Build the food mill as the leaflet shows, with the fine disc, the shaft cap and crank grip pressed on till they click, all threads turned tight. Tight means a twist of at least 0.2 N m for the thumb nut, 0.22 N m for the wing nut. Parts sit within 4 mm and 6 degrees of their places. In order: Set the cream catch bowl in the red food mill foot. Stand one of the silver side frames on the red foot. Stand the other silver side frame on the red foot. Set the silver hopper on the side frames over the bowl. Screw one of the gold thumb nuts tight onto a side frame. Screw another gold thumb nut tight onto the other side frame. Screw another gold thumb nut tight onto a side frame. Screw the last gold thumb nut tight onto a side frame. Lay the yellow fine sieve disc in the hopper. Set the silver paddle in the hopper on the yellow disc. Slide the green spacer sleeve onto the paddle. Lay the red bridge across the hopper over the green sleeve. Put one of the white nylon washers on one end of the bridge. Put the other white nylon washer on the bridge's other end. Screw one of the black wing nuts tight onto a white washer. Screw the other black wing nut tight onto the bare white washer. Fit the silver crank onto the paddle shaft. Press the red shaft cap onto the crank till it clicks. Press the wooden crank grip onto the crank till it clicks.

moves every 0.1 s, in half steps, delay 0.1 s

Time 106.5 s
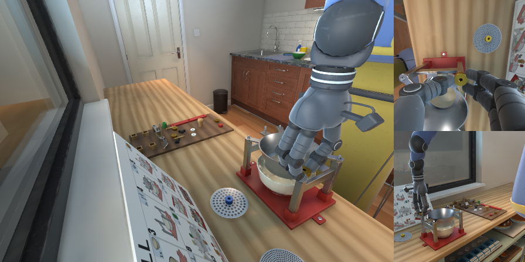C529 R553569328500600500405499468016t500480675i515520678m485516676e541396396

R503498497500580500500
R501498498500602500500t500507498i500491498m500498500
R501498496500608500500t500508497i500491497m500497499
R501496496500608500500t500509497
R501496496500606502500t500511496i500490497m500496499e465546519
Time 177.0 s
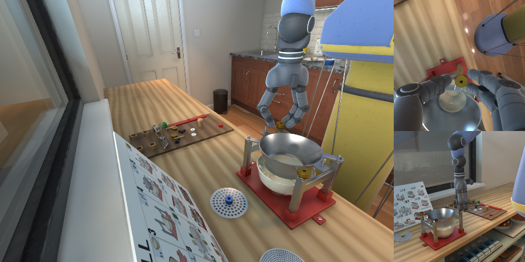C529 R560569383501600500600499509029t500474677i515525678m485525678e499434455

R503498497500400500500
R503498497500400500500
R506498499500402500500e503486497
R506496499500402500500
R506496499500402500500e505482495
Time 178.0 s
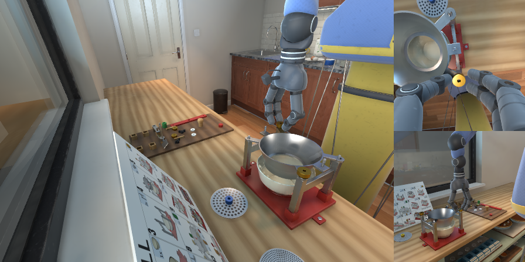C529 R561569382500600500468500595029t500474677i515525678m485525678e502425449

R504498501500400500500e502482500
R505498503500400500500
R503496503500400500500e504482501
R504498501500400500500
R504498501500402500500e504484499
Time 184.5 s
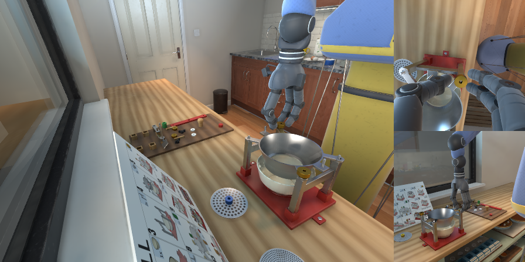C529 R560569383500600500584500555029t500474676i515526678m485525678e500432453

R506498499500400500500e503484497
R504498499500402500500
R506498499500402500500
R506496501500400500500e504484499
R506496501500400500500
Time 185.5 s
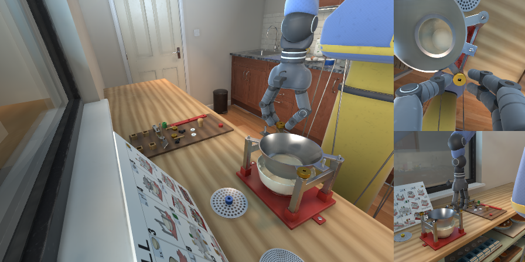C529 R561569382500600500428500569029t500474676i515526678m485525678e503423448

R505496503500400500500
R505498503500400500500e506484499
R503498503500400500500
R502498501500406500500t500503500i500496500m500496500
R502496500500434500500t500504500i500495500m500495500
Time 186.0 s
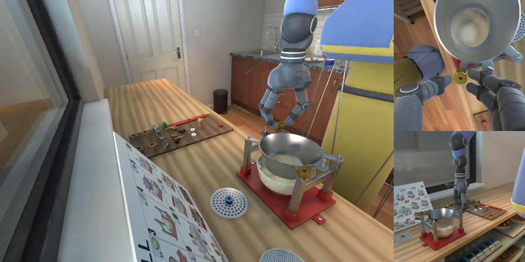C529 R562569383500600499401500487029t500474676i515526678m485525678e505418446

R502498501502464500500t500504500i500495500m500495500
R502498501502486500500t500504500i500501500m500495500e500494500
Rt500504501i500501500m500496500
Rt500501500i500497499m500499499
Rt500503498i500494498m500498498
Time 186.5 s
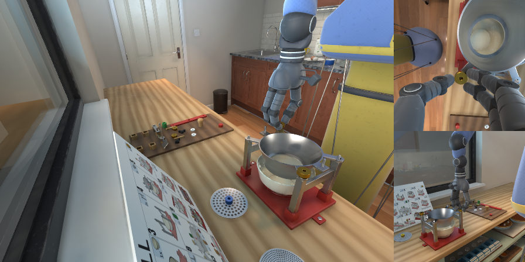C529 R561569384500600500411500455019t500479677i515524678m485518678e505416445

R503498497500506500500t500504497i500493498m500497498
R503498497500540500500t500503499i500495499m500498500
R503496497500578502500t500504499i500494499m500497500
R503496497500598502500t500506498i500494498e491520513
R503498495499602502500t500508497i500493498m500496499
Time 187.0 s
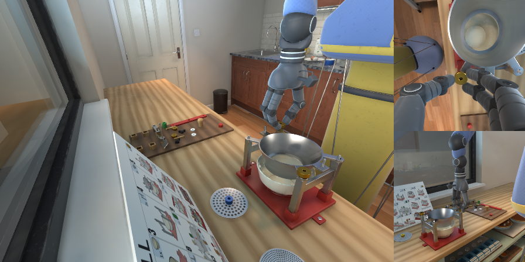C529 R561569383500600500402500481017t500480676i515522678m485516677e505418446

R503498495498602500500t500509497i500492498e493520514
R501498498500604500500t500510496m500495498
R499498496500602500500
R499498496500602502500i500492497e491520513
R497498497500602502500
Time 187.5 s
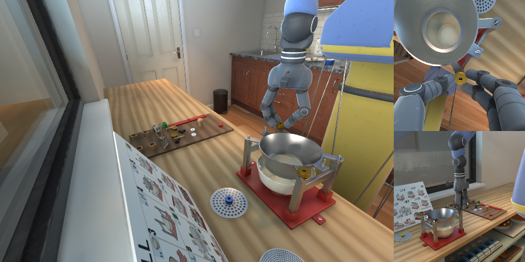C529 R562569383500600500426500567015t500480676i515520678m485514677e503423449

R497498497500602500500e493516514
R498498499500602500500
R496496499500602502500
R496498501500602502500e494520516
R496498501500602502500
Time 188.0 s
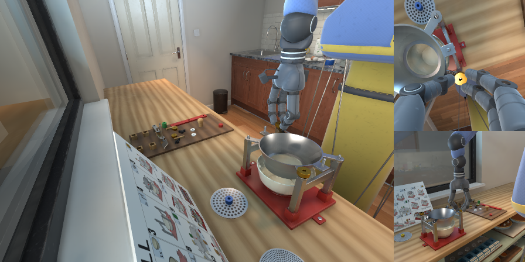C529 R561569382500600500508500600015t500480676i515520678m485515677e501428451

R497498503500604500500e494518518
R497496503500604500500
R497496505500590502500t500506498i500496499m500497499
R501498504502550501500t500501500i500499500m500498500
R502498501502510500500t500498500i500502500m500498499
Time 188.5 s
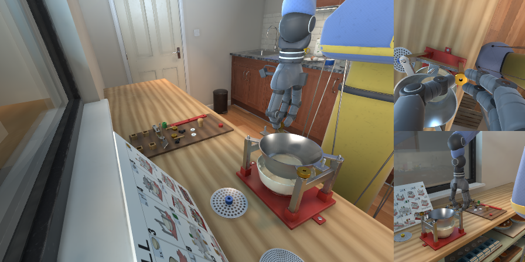C529 R560569382500600500582500557015t500480675i515519678m485518678e500432454

R504498499500478500500t500497500i500504500m500499499
R502500500500464500500t500497500i500505500m500501499e502492500
R502504500500470502500t500497500
R502506500500482502500t500503501i500496501m500501501
R504506499500494500500t500503501i500496501m500501501
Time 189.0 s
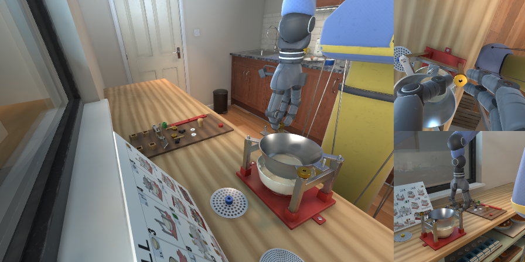C529 R560569382500600500576500565023t500476676i515524678m485520677e500431453

R502502500500502500500t500504500i500495500
Rt500502499i500498499m500498499
Rt500504498i500497498m500494498
Rm500495498
Rt500504499i500497499m500494499
Rt500508498i500495499m500492498
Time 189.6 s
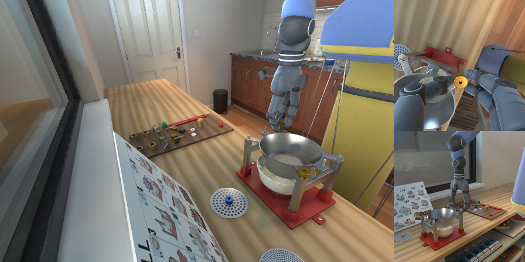C529 R560570383500600500575500567017t500480676i515518677m485520678e500432453

R504496499500504500500t500514495i500491497m500487496
R504496499500512500500t500518492i500488495m500484494
R502498500500528500500i500489496
R502496501500542500500t500519492i500488496m500483494
R504496501500546500500t500521491i500486495m500480493
R504496501500544500500t500524489i500484494m500478491
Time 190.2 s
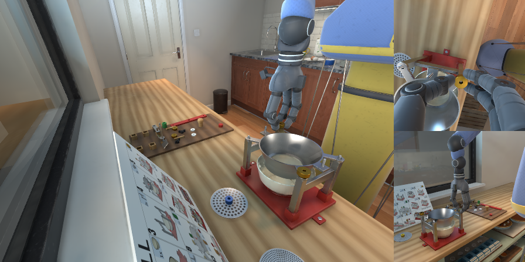C529 R560570383500600500585500552014t500481676i515516677m485520678e500433454

R502496500500540502500t500526487i500484493m500477490e497504507
R502496500500536502500
R504496499500534500500t500525488m500476490
R504496499500532500500
R502496500500524500500
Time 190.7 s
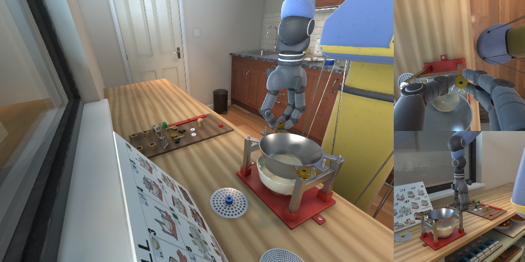C529 R560570383500600500598500520013t500481676i515515677m485519678e499435455

R502496500500516500500
R502496500500512502500
R504496499500510502500e500496500
R504496499500510500500
R502496500500512500500
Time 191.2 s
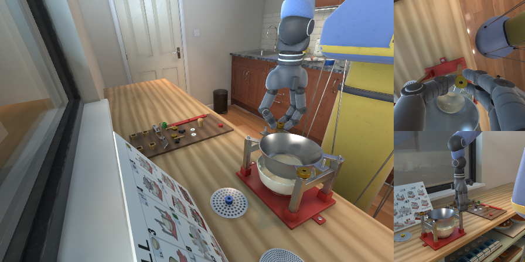C529 R560570383500600500600500506013t500481676i515515677m485519678e499436455

R502496500500512500500
R502496500500512502500
R502496500500512502500
R504496499500512500500
R504496499500512500500
